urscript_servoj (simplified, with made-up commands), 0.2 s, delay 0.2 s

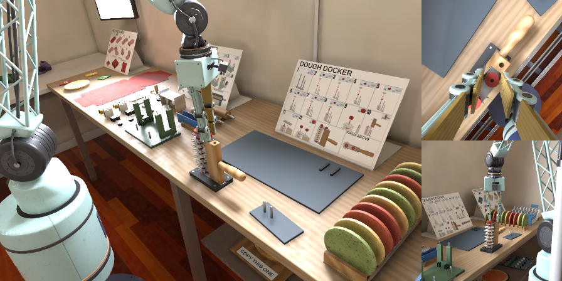R joints 32 14 125 -1 42 -150, 489 -288 197, -1 -1 -100, -88 -48 1, 31. Torso joints 88. Camera -23 -1017 672, 50 71 -50, 76 -63 -13
servoj([0.5526, 0.2376, 2.1767, -0.0162, 0.7301, -2.6109])
rq_move(209)
set_torso([0.088])

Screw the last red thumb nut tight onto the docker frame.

servoj([0.5526, 0.2375, 2.1760, -0.0155, 0.7301, -2.6023])
rq_move(236)
